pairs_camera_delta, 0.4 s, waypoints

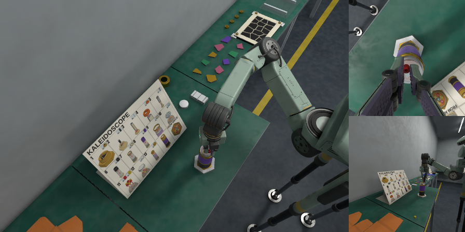R 134 128 983, 3 52 85, -99 10 -2, 9. Base. Camera 1088, -3 -52 -85

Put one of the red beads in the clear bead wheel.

position x=+0 y=+1 z=+1 rotation rx=+0.0 ry=+0.0 rz=+0.1 grip=-1 | base forward=-1 left=+0 turn_left=+0.0
